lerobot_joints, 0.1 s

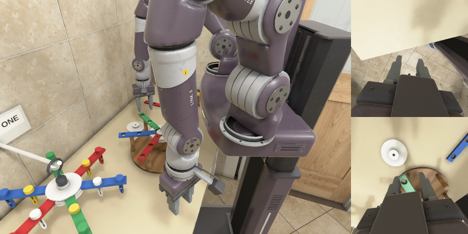R joints 12 38 29 104 2 9 53, 388 -257 937, 0 1 -100, -93 -38 0, 46. L joints 30 14 41 133 -1 -7 -75, 221 282 986, -1 -1 -100, -71 -70 1, 38. Torso joints 842. Base. Camera 235 596 1465, 0 -83 -56, -100 -1 1
{"right_j1.pos": 12.2, "right_j2.pos": 37.8, "right_j3.pos": 28.8, "right_j4.pos": 104.2, "right_j5.pos": 2.5, "right_j6.pos": 9.5, "right_j7.pos": 53.3, "right_grip.pos": 49, "left_j1.pos": 30.3, "left_j2.pos": 13.5, "left_j3.pos": 41.3, "left_j4.pos": 132.5, "left_j5.pos": -0.9, "left_j6.pos": -6.9, "left_j7.pos": -74.7, "left_grip.pos": 40, "t1.pos": 841.8, "forward.pos": 0.0, "left.pos": 0.0, "turn_left.pos": 0.0}

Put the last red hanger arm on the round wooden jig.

{"right_j1.pos": 19.0, "right_j2.pos": 39.6, "right_j3.pos": 28.3, "right_j4.pos": 101.9, "right_j5.pos": -1.3, "right_j6.pos": 10.5, "right_j7.pos": 75.7, "right_grip.pos": 49, "left_j1.pos": 30.2, "left_j2.pos": 13.5, "left_j3.pos": 41.3, "left_j4.pos": 132.5, "left_j5.pos": -0.5, "left_j6.pos": -6.9, "left_j7.pos": -75.0, "left_grip.pos": 40, "t1.pos": 841.8, "forward.pos": 0.0, "left.pos": 0.0, "turn_left.pos": 0.0}
